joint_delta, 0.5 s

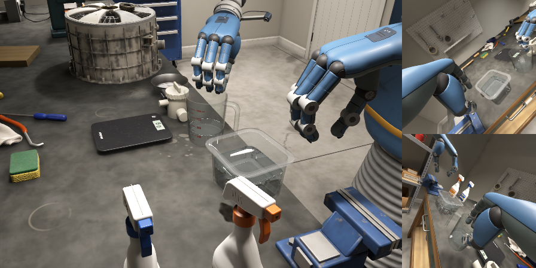R joints 120 61 41 113 -42 -7 -46, 668 -238 153, 25 29 -92, 60 71 38, 39, tips 26 40 198, 36 108 200, 7 102 199, -22 112 194. L joints 155 7 9 130 -2 22 -12, 638 177 235, 20 -5 -98, -94 26 -21, 50, tips 27 -37 198, 37 -113 199, 7 -113 200, -22 -114 193. Torso joints 224. Camera 1090 670 582, -32 -80 -51, -93 37 1

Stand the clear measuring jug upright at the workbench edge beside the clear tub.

R631592475486499344504519t500493500i501509500m500514501r500506500 L499499500499501500500501t500500500i500500500r500500500
